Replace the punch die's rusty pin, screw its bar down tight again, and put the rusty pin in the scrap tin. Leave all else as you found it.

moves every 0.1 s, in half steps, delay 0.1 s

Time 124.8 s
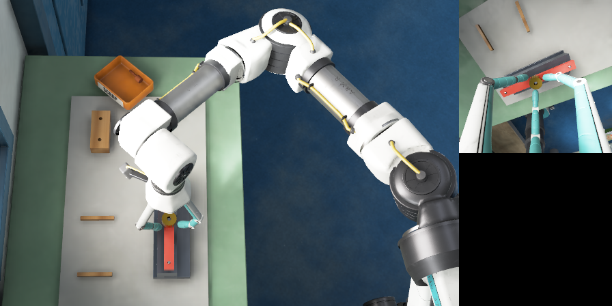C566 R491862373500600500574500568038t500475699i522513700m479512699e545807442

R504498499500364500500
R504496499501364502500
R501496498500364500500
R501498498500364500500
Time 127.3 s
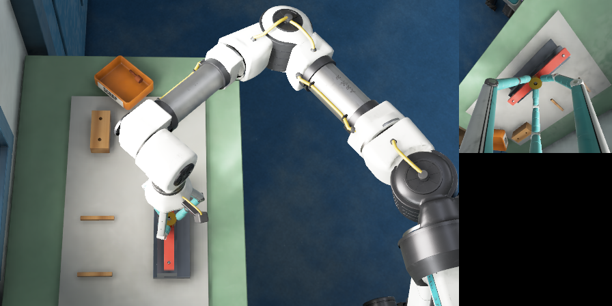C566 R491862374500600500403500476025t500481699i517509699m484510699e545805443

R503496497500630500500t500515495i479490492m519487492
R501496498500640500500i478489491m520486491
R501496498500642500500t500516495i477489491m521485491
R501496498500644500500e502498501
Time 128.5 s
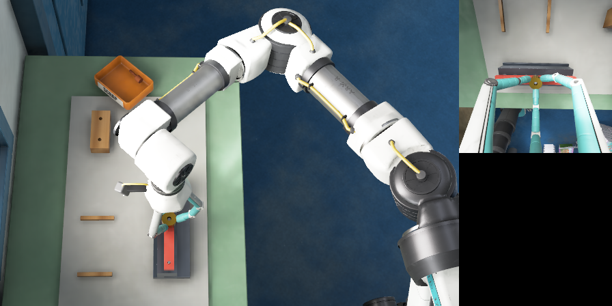C566 R491862374501600500556500583024t500482698i516509699m485510699e545806442

R504496499500642500500i475489490m521484490
R502496499500642500500
R501496498500642500500
R503496497500644500500
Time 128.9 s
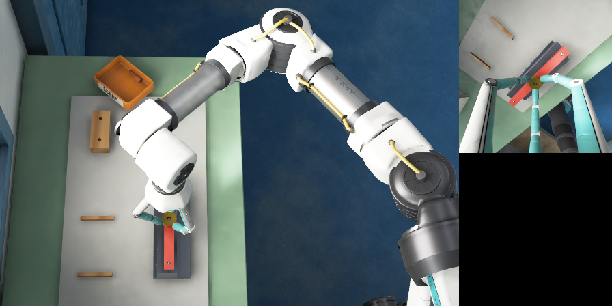C566 R491862374500600500599500514024t500482698i516509699m484509699e545806443

R503496497500644500500
R503496497500644500500e502498501
R503496497500642500500
R503496497500642500500
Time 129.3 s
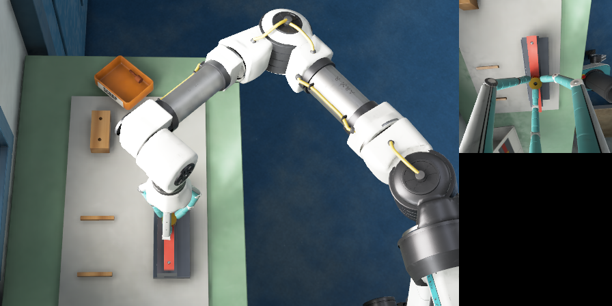C566 R491863374500600500577500436024t500482698i516509699m484509699e545807442

R501496498500642500500
R501496498500644500500
R501496498500644500500
R503496497500636500500
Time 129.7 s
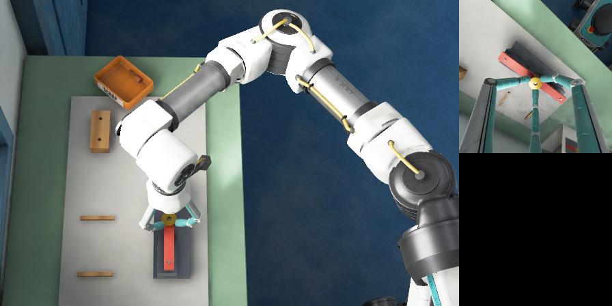C566 R491863374500600500504500400024t500482698i516509699m484509699e545807442

R503496497500596500500
R501496498500552500500
hold
hold
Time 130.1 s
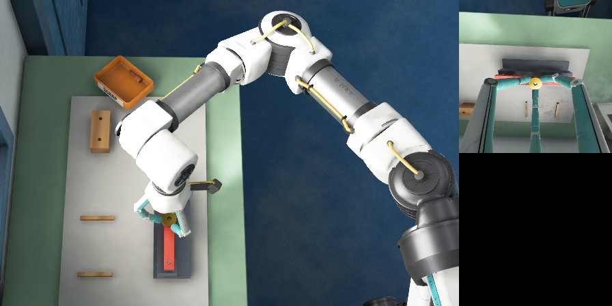C566 R491863374500600500454500411024t500482698i516509699m484509699e545808442

hold
hold
R501496498500496500500t500509497i488494496m512493496
R501496498500486500500t500501500i500500501m500500501
R504496499500450500500t500499500i501500500m499500500e505492505
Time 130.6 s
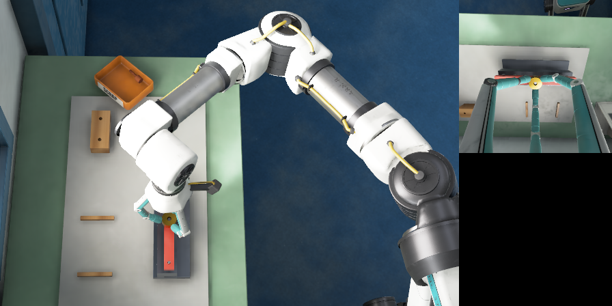C566 R491863374500600500454500411025t500481699i516509699m484509699e545808442

R504496499500410500500t500499500i501501500m499501500
R502498499500380500500t500499499i501501499m499501499
R504498499500368500500t500498499i502501499m499502499
R501498498500364500500t500497500m498501500
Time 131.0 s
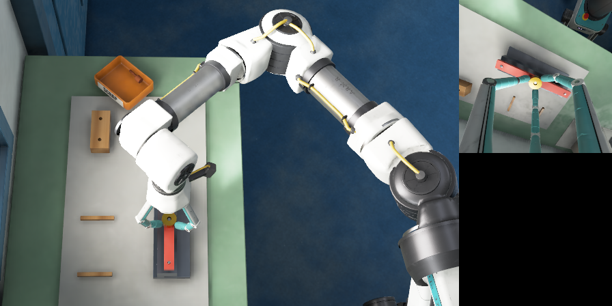C566 R491862374500600500503500400029t500479698i518511699m482510699e545807442

R503498497501364502500i503501500m497502500
R503498497501364502500t500498501i502501501
R504498499501364502500i502501501m498501500
R502496499500362500500t500499501e503492503
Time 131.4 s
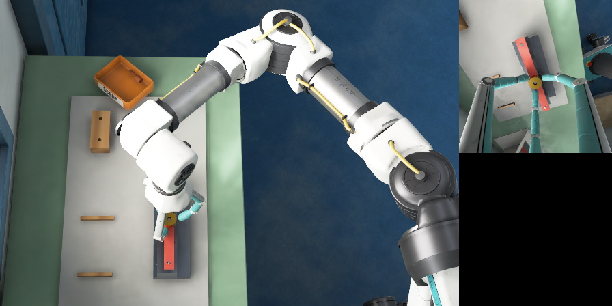C566 R491863373500600500573500432036t500476699i521512699m479512699e545807442

R502496499500362500500
R501496498500364500500t500499500
R501498498500364500500
R501498498501364502500
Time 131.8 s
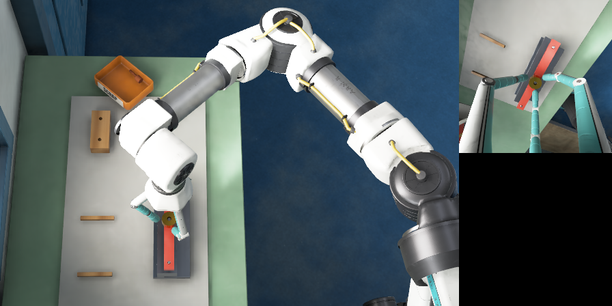C566 R491862374500600499600500505037t500475699i521512699m478512699e545806443

R501498498501364502500
R504498499501364502500
R504496499500364500500
R502498499500362500500e502494501
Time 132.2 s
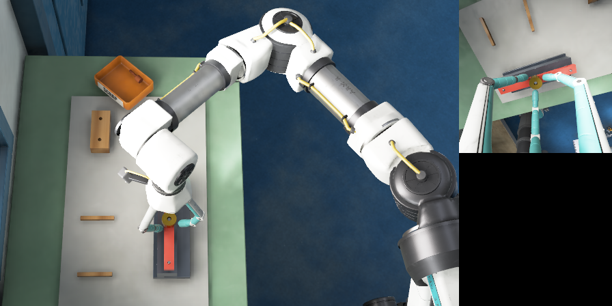C566 R491862373500600500573500568037t500474699i522512699m478512699e545806442

R501498498500362500500
R501498498500364500500
R501496498500364500500
R501496498500364500500
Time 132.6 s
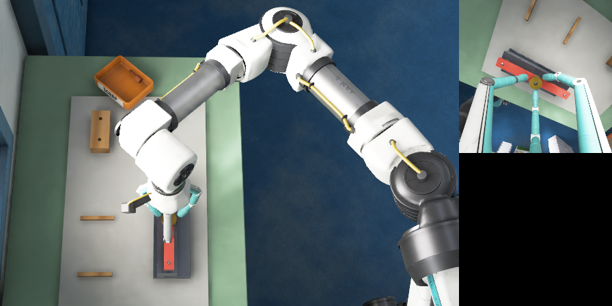C566 R491863374500600500502500600037t500474699i522512699m478512699e545806442

R502496499500364500500
R504498499500364500500
R504498499500364500500
R501498498500362500500e506492507
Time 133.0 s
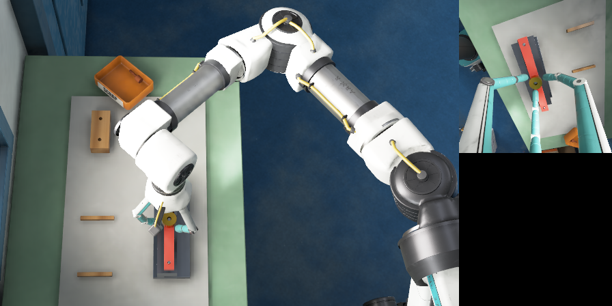C566 R491862374500600500423500564037t500474699i522512699m478512699e545806442

R501496498500362500500
R501496498500364500500
R503498497500372500500
R504498499500408500500
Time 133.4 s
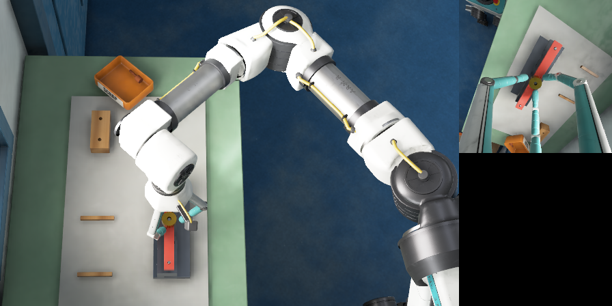C566 R491862374500600500401500490037t500474699i522512699m478512699e545805443

R504498499500450500500
hold
hold
hold
